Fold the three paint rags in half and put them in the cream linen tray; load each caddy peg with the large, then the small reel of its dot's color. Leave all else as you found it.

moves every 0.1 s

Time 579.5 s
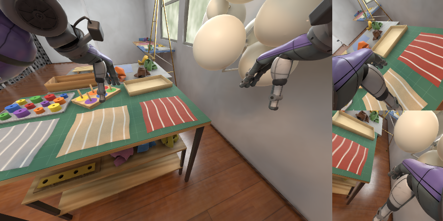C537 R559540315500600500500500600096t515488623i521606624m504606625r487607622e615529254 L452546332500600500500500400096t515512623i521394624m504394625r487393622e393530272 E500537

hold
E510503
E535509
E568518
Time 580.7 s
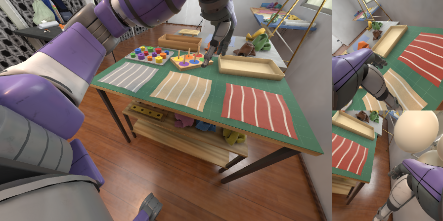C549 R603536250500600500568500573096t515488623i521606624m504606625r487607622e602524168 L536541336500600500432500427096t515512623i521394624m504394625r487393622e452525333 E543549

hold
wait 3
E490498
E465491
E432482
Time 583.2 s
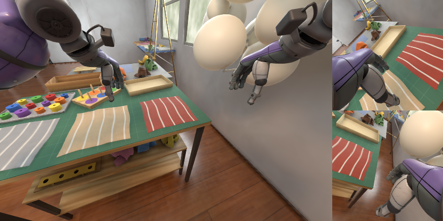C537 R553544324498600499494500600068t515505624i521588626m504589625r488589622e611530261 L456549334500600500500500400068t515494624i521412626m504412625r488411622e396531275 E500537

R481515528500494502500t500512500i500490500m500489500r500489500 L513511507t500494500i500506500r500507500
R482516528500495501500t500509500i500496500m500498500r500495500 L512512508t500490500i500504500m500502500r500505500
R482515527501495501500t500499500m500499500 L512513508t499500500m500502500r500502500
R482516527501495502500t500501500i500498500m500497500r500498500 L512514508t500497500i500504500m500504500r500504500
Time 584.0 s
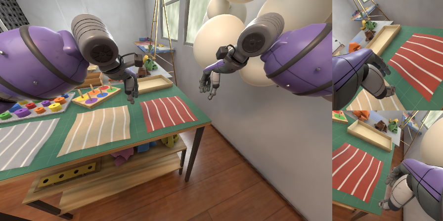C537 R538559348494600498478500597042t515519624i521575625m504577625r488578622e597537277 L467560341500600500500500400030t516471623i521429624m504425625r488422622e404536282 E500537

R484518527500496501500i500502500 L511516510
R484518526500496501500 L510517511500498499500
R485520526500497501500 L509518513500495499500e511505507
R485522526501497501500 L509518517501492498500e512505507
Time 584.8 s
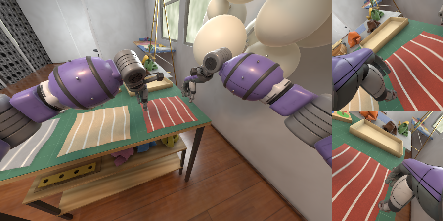C537 R525576370492600497468500595046t515517624i521577625m504577626r488578622e578544289 L475576354505600501520500402045t515483624i521423626m504423625r488422622e415543289 E500537

R492513514500498500500 L503513514501490498500
R495509509 L502509509501493499500
R498505505 L501504504501496499500
L500501501
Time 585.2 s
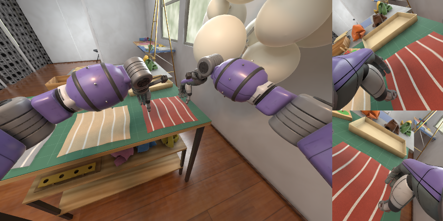C537 R522581375492600497466500594046t515517624i521577625m504577626r488578622e572545291 L476581359508600503534500406045t515483624i521423626m504423625r488422622e419546290 E500537

hold
hold
R500502500 L500502500
R500504500 L500504501
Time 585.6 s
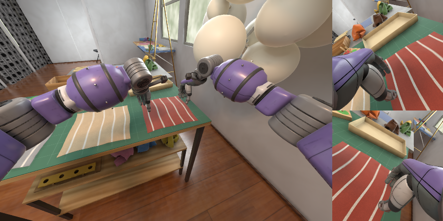C537 R522582376492600497466500594046t515517624i521577625m504577626r488578622e572545291 L476582359508600503534500406045t515483624i521423626m504423625r488422622e419546290 E500537

R500507500 L500507501
R500508500 L500509500499500501500
R500510499 L500511500
R501512499501500499500 L500512501
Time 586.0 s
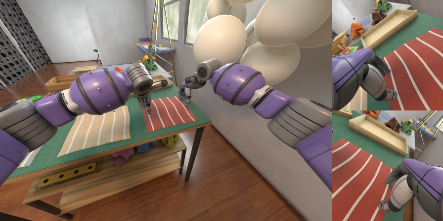C537 R522586375492600497466500594046t515517624i521577625m504577626r488578622e573547291 L476586360507600502534500406045t515483624i521423626m504423625r488422622e420548290 E500537

R501512500 L500512501500500501500
R500510500 L500510500
R499508500 L500508500e499500500
R499505499 L500505500
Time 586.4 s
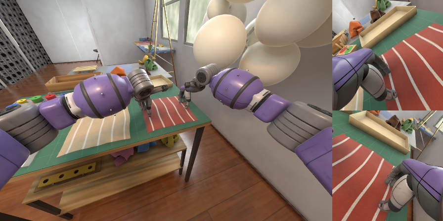C537 R522590375493600498466500594046t515517624i521577625m504577626r488578622e573549290 L476590360507600503534500406045t515483624i521423626m504423625r488422622e420549290 E500537

R500503499 L500502501
hold
hold
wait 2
R500502500 L500502500
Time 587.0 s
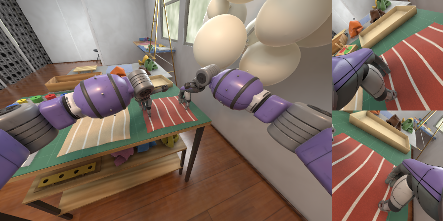C537 R522590375493600498466500594046t515517624i521577625m504577626r488578622e573549290 L476590360507600503534500406045t515483624i521423626m504423625r488422622e420549290 E500537

R500503500 L500503500
R499504500 L500504500
R499503500 L501504500
R499504500 L501504500
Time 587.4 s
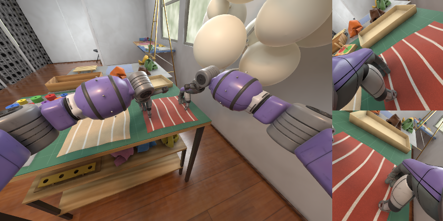C537 R522591375493600498467499594045t515517624i521577625m504577626r488578622e573550290 L476591360506600503534500406045t515483624i521423626m504423625r488422622e420550290 E500537

L501504500
R500504500m500501500 L500504500
L500505500m500499501
R500504500
hold
R500505500
L501504499
Rt501500501m500502501
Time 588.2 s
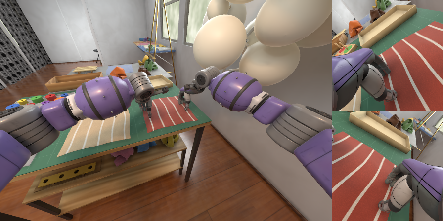C537 R522591376493600499466499594045t515517624i521577625m504577625r488578622e573550290 L476591360506600503534501406045t515483624i521423626m504423625r488422622e420550290 E500537

Lm500499501
Rm501502501
Rt501499500
R499505500500499500500t500505500i500495500m500496501r500495500 Lt500495500i500506500m500504501r500505500
R499505500501499500500 L500505500500500500500
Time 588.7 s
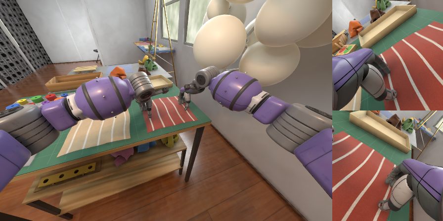C537 R522591376493600499466499594044t515517625i521576625m504577625r488577622e573550290 L476591360506600503534501406044t515483624i521424626m504423625r488423622e420550290 E500537

R500504499501500501500m500495500r500495500 L500505500501500501500i500506500m500505500r500505500
R500505499501500501500t500502499i500496500m500494499r500495500 L501505499501500501500t500495500i500506500m500501500r500505500
R500505500501500501500i500496500m500494499r500495500 L501505499501500500500i500506500r500505500
R500505501501500500500i500496500m500495500r500495500 Li500506500r500505500
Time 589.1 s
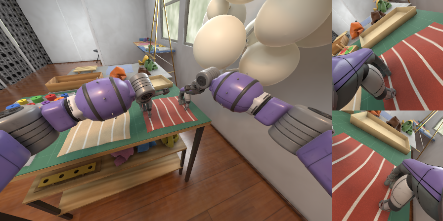C537 R522591375492600500466497594038t514518624i521570625m504570625r488570622e574551290 L476591360505600506534504406035t514479625i521433626m504425625r488430622e420550290 E500537

Rt501500500i500496500m500496500r500495500 L499505501t501495500i500506500m500499500r500505500
R500504501i500496500m500496500r500495500 Lt501494500i500506500r500505500
Ri500496500m500495500r500495500 L499504501i500506500r500505500
Ri500496500r500494500 Lt501499500i500506500r500505500
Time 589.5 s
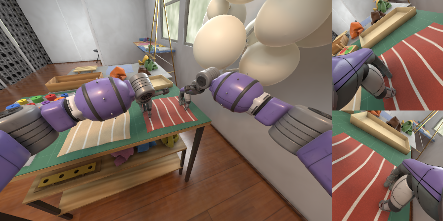C537 R522591375492600501466497594033t514517624i521565625m504565625r488563622e574551290 L476591360506600505534503406031t514478625i521440626m504424626r488436622e420550290 E500537

Ri500496500m500495500r500495500 Li500507500r500505500
Ri500496500m500495500r500494500 Li500507500r500505500
Ri500495500m500495500r500494500 Li500507499r500505500
Ri500495500m500495500r500494500 Li500507498r500505500
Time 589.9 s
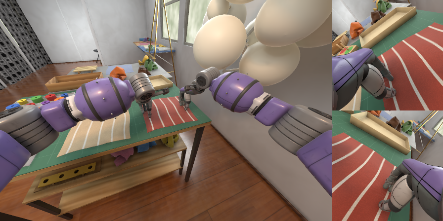C537 R522591375492600501466497594028t514517624i521560625m504560625r488556622e574551290 L476591360506600505534503406028t514479625i521448626m504424626r488442622e420550290 E500537

R501505500i500495500m500495500r500494500 Lt502483497i499508497m500505499r500500499
R501505500i500495500m500494499r500494500 Lt503470491i499513494m500509498r500499500
Ri500495500m500499499r500494500 Lt505459484i498517491m501512497
Ri500495500 Li498515492m501510497r500501500
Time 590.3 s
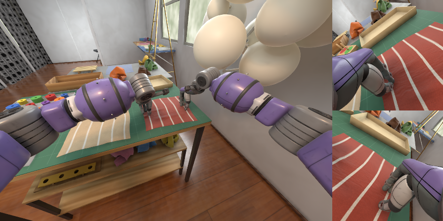C537 R522591375492600501466496594025t514516624i521554626m504558626r487549622e575551289 L476592360505600506534503406003t514461621i522456623m504431624r488443622e420550290 E500537

Ri500495499 L500502500t504476489r500503500
Ri500494499 L500503500i497517491m500505499r500504500
Rt501510500i500497499m500498500r500503499 Lt507486494m500503500r500505500
R500501501t502524496i499490496m501494498r500502500 L500501500t504512507i501495502m499498503r500501500
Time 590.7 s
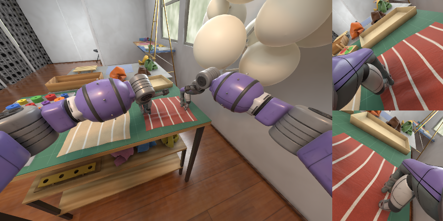C537 R522591375492600501466497594021t515518624i521549625m504559625r488547622e574551290 L476592360505600506534504406000t511450617i520459622m505439622r487444622e420550290 E500537

Rt504538488i498483491m501489495r500501500 L500501500t504510507m499499503
Rt504537485i498483491m501487495r500498500 Lt505508506m499500502r500500499
Rt504529487m500490497 Lt505503504m500502502
Rt505525489 Lt505502503i500498501m500503501
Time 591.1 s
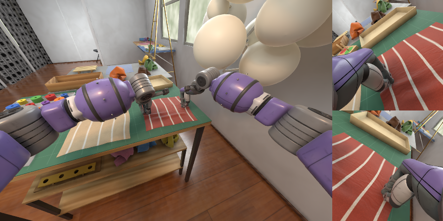C537 R522592375492600501466497594000t513538621i520544623m505547621r488547622e574551289 L476592360505600506534504406000t511454622i521455624m504439625r487445621e420550290 E500537

R500499500t505525489i498483490m500494499 L500501500t504501503m500504501
R500496500500500498500t506527488m501494498 L501498500498500501500t504501502m500502500
R500493500500500497500m501493497 L502495499497500502500t505498499i499502499m500502499
R499491499499500497500 L502492500498500503500t506483493i498512495m500508497r500502499
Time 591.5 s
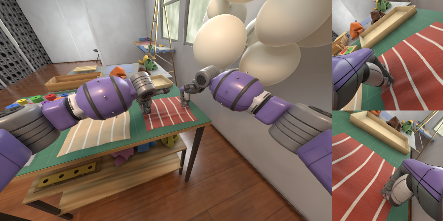C537 R522590375495600501466497594000t514540621i521545624m506546623r488547621e574550290 L476591360504600504534502406000t510452623i521453625m504441626r487445621e421549290 E500537

R499492499499501497500 L501492501498500503500t508471485i497518490m501512495r501504498
R499496500t505523489i498487492m498495497r500504500 L500495500t509468483i498520489m501513495
R499499500500500499500t503515494i499492496m497498499
Rt502506497i500497498m498501500 Lt508478486i499510494m501512495
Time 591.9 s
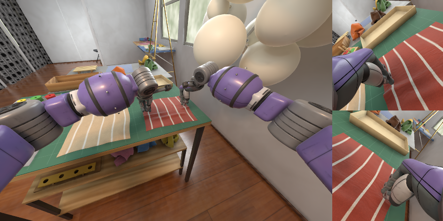C537 R522588375498600500466499594000t514540621i521546624m505546623r488549621e573548290 L476588360501600502534502406000t511447622i521458622m504441626r488449620e423548291 E500537

Rt501496501i500502501m499503502 Lt506486493i500505496m500509496r500499501
Rt500492502i500504501m500505502r500502501 Lt505491496i500502497m500506497r499497501
Rt499481504i502517504m499513504r499514504 Lt503510504i502487504m499492502r499485505
Rt500464504i502536504m499539505r499537504 Lt499542506i503462507m499468503r499469505
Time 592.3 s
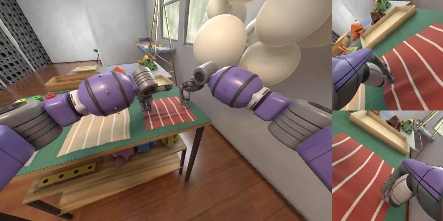C537 R522588375498600500466499594000t514535623i522550625m504551625r488552622e573548290 L476588360501600502534502406000t512446621i522457621m503441626r488447621e423548291 E500537

Rt501460500i501548500m500549501r499549500 Lt500562503i502445504m499455501r500457502
Rt501466497i499536498r501537497 Lt502554500m501466499r501467499
Ri498524495m501518497 Lt502532496i498473496m501482497r501481498
Rt500492498m501510497r501509497 Li497487496m501493497r500487497
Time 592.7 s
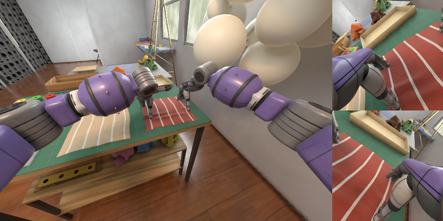C537 R522588375498600500466499594093t515491624i523598627m503599628r487601623e573548290 L476588360501600502534502406088t513504625i524403627m503398628r488403624e423548291 E500537

Ri499506498 Lt501505498i498493498
Rt501500500
Rr500501500 Lt501501500i499499500
Lm501500500
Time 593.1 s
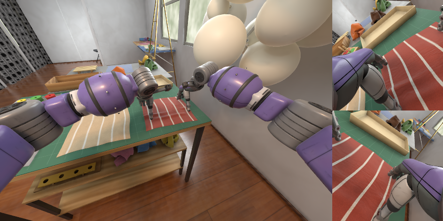C537 R522588375498600500466499594096t515488623i522606624m504607625r487607621e573548290 L476588360501600502534502406096t514512623i522394624m503393625r488393622e423548291 E500537

hold
hold
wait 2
L500499501
R499499501
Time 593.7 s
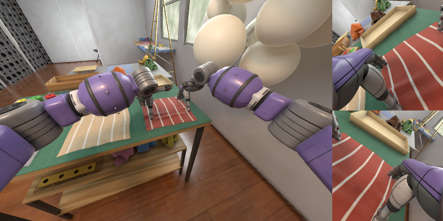C537 R522588375498600500466499594096t515488623i522606624m504607625r487607622e573548290 L476588360501600502534502406096t515512623i521394624m504393625r488393622e423548291 E500537

L501499500
L500499500
L500499500
R500500500501499500500
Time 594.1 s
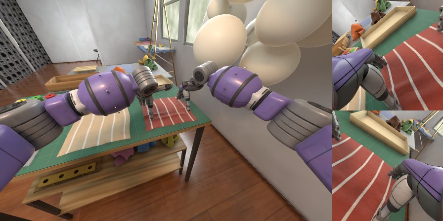C537 R522588375498600500466499594096t515488623i522606624m504607625r487607622e573548291 L476588360501600502534502406096t515512623i521394624m504393625r488393622e423547291 E500537

hold
R500500500500500500500
R500500500
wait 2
R500501500
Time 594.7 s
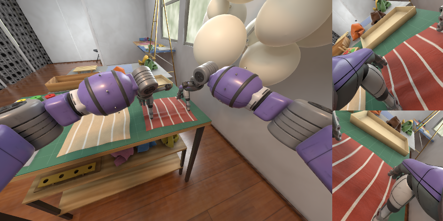C537 R522588375498600501466499594096t515488623i522606624m504607625r487607622e573548290 L476588360501600502534502406096t515512623i521394624m504393625r488393622e423547291 E500537

hold
hold
R500501500 L500501500
hold
R500501500 L500501500
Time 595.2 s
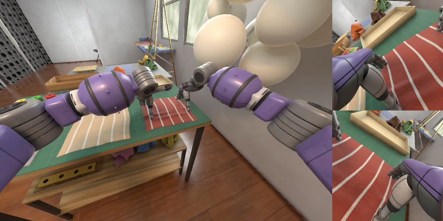C537 R522588375498600501466499594096t515488623i522606624m504607625r487607622e573548290 L476588360501600502534502406096t515512623i521394624m504393625r488393622e423548291 E500537

R500501500 L500501500
L500501500
R500501500 L500501500
R500502500 L500502500
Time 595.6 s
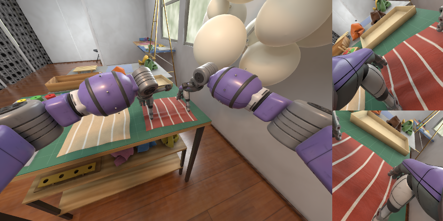C537 R522588375498600501466499594096t515488623i522606624m504607625r487607622e573548290 L476588360501600502534502406096t515512623i521394624m504393625r488393622e423548291 E500537

R500502500 L500502500
R500502500 L500502500
hold
R500502500 L500502500
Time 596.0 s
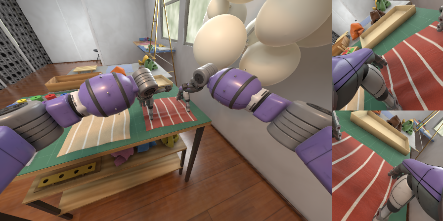C537 R522589375498600501466499594096t515488623i522606624m504607625r487607622e573549290 L476589360501600502534502406096t515512623i521394624m504393625r488393622e423548291 E500537

R500502500 L500502500
R500502500 L500502500
R500502500 L500502500
hold
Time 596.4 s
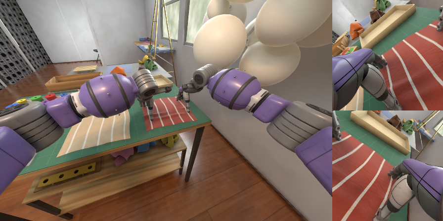C537 R522590375498600501466499594096t515488623i522606624m504607625r487607622e573549290 L476590360501600502534502406096t515512623i521394624m504393625r488393622e423549291 E500537

L500501501
hold
hold
hold
R500501500 L500501500
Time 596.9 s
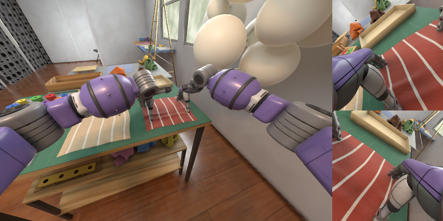C537 R522590375498600501466499594096t515488623i522606624m504607625r487607622e573549290 L476590360501600502534502406096t515512623i521394624m504393625r488393622e423549291 E500537

R500503500 L500502500
R500504500 L500503500
R500504500 L500504500
R500504500 L500504500
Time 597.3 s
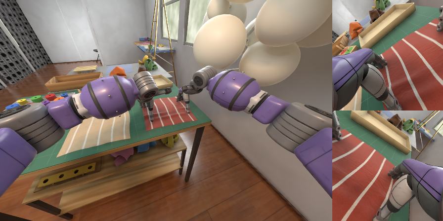C537 R522592375498600501466499594096t515488623i522606624m504607625r487607622e573550290 L476592360501600502534502406096t515512623i521394624m504393625r488393622e423549291 E500537

R500504500 L500504500
R500505500 L500505500
R500505500
L500505500
R500506500 Lt501500500
Rt500501500m500499501 Lm500501500
R500505500
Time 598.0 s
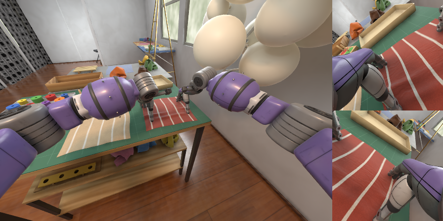C537 R521592376498600501466498594096t515487623i522606624m504607625r487607622e573550291 L476592361501600503534502406096t515513623i521394624m504393625r488393622e423550291 E500537

Lm499501500
L500505500
hold
Lt501499500m500501501
Rt500502500
Rt500503500
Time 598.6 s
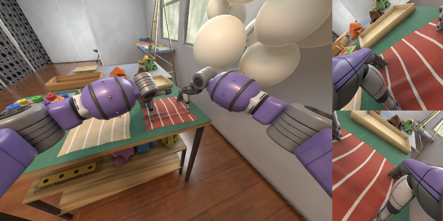C537 R521592376498600502466498594096t515487622i522606624m504606625r487607622e573550290 L476592361501600503534502406096t514513622i521394624m504393625r488393622e423550291 E500537

Rt500503501 Lt502498501
Rt500512503i499496501m500495500r500496500 Lt501488503i500509502m500506501r500505500
R500506500499500500500t500517502i499490501m500490500r500490500 L500506500t501483502i500515501m500511500r500510500
Rt500519502i500488501m500488500r500488500 L500506500500500500500t500482502i500515501m500513500r500512500
R500505500500500500500t500504501i500488500m500487500r500488500 Lt500495501i500511500m500501500r500512500
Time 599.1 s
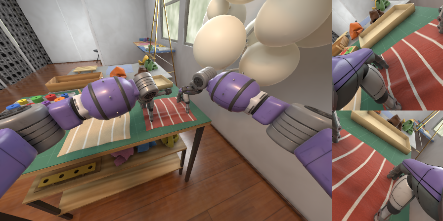C537 R521592375498600501466498594090t515494623i521596625m504602625r488598622e573550291 L477592361501600503533503406089t514507623i521408625m504399625r488402622e423550291 E500537

Ri500488500m500487501r500488500 L499505501i500505500m500500501r500507500
Ri500489500m500487501r500488500 Lt501483502i500505500m500504500r500505500
Ri500495500m500488500r500495500 Lt502468501i499512500m500508501r500502500
R501506500t501506501m500499500r500498500 Lt503453497i499519499m500512500
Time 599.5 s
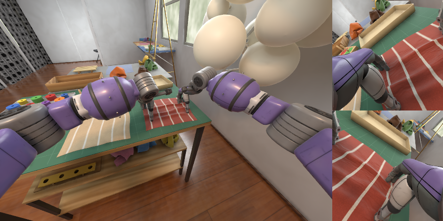C537 R521592376498600502466497594080t514493624i521584625m504592625r488585622e573550290 L477592360501600503533503406083t514506624i521414625m504402625r488410622e423550291 E500537

Rt501522502i500492500m500496500r500499500 Lt503455496i499517498m500512500r500502500
Rt502537499i500483498m500493499 Lt504460492i500514497m500512499r500506500
Rt503544497i500480497m500489499r500498500 L497506503t503469490i500516496m500517498r500512500
R500506502t503543495i500484497m500489499r500496500 Lt501490496i500511498r500515500
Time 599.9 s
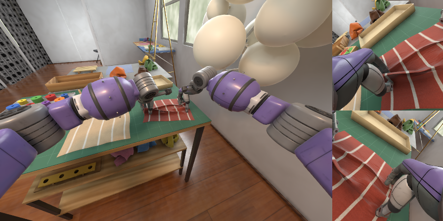C537 R522591375498600501466499594054t515507625i521568624m504583625r488583622e573550291 L476592361501600503534503406014t517457618i520438622m504418624r488417622e423550291 E500537

R500506502t503537493i500489498m500490499r500492500 L500504500500500500500t499506503i500503501m500511500r500516500
R500505502t502526492i500489497m500486498r500488500 L500504500t499511504m500506500r500513500
Rt500506498i500493500m500488500r500485500 L500505500t499511504i501498501r500509500
R500503500t499492502i500498501m500491500r500486500 Lt499508503i501498501m500503501r500506500
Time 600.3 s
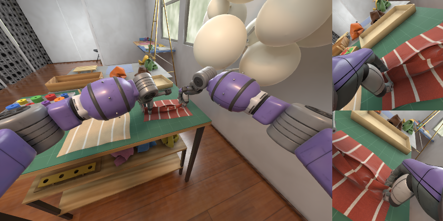C537 R521592375498600501466498594008t517542619i521557621m504572623r488573622e573550290 L476592361501600504534504406014t516463621i520441623m504427624r488433622e423550291 E500537

Rt499490504i500500502m500495501r500489500 L501505498t499506502i500497501m500502501
R501504499t499491503r500493500 Lt499506502i500498501
R501504499t499493502i500502501r500496500 Lt499506502r500501500
Ri500501501m500496500r500497500 Lt499507502
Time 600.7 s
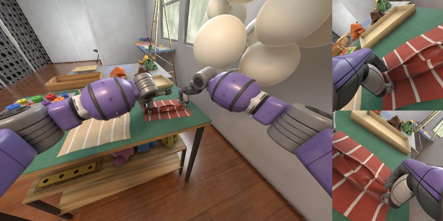C537 R521592376498600503466497594015t516532622i521556624m504569625r488560622e573550290 L476592361501600504534504406018t516466622i521439624m504427625r488437622e423550291 E500537

Rt500495501 Li500499501
Rt500495501i500501501
Rr500499500
Rt500500501i500499500m500495499 Lt500502501i500501500m500504500r500501500
Rt501512497i500493497m501492498 L501505498t501490497i500508498m500507499
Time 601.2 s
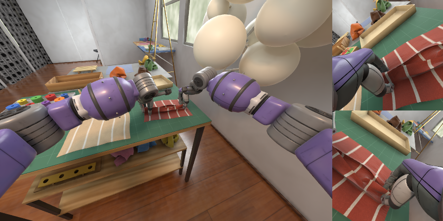C537 R521592376498600503466497594016t515531623i521555624m504567625r488557622e573550290 L476592361501600504534504406018t516466623i521440625m504427625r488438622e423550291 E500537

R501504499t502524491i499486494m501489496r500499500 L501504498t502478492i499515495m500511498
R501503500t503530487i499483493m501488496r500498500 Lt503473487i499517492m500514496r500501500
Rt503524489 L500503499t502478489i499514494m500513497r500502500
Rt503523489i498485494m500492498r500498500 Li500515493r500503500
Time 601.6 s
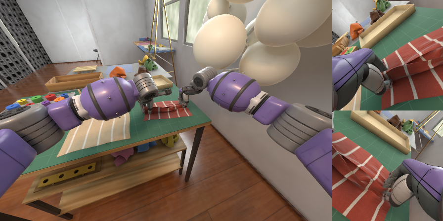C537 R522592375498600502466497594000t515540620i523551623m505558622r488555622e573550290 L476592360501600504534503406002t516457620i520445623m504437623r488439622e423550291 E500537

Rt504523489i496484493m500493498r500497500 Lt503479490i500516494m501506499r500503500
R500503500m500493498r500496500 Lt503478489i499517493m501506499r500503500
Rt505524489i494484493m500492498r500496500 Lt503478489i498518493m500505499r500503500
L500503500i499519492m500506498r500503500
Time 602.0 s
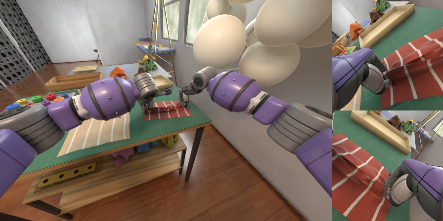C537 R521592375498600502466497594000t513541621i523549624m504555623r487551622e573550290 L476592360501600504534503406000t515456620i520444624m504442623r488444622e423550291 E500537

R501503500t505525488i496482492m500492498r500497500 Lt505477488i501520492r500503500
Rt506526487i496480491m500492497r500497500 Lt503477488i497520491m500504499r500503500
Rt506527487m500491497 Li494519492m500504499
Ri498479490r500497499 Lt504477488i497521491
